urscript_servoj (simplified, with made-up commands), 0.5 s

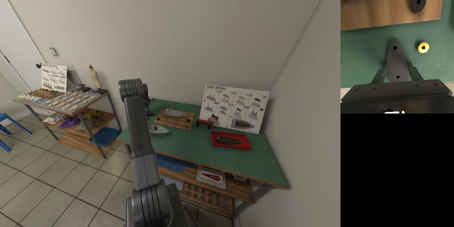R joints -1 60 45 0 74 125, 747 -53 15, 1 0 -100, -83 55 0, 57. Torso joints 346. Camera -83 -25 603, 77 -23 -60, -28 -96 0
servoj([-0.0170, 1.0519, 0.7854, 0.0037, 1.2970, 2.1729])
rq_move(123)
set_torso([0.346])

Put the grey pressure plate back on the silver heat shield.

servoj([-0.0171, 1.0347, 0.7716, 0.0046, 1.3302, 2.1730])
rq_move(146)
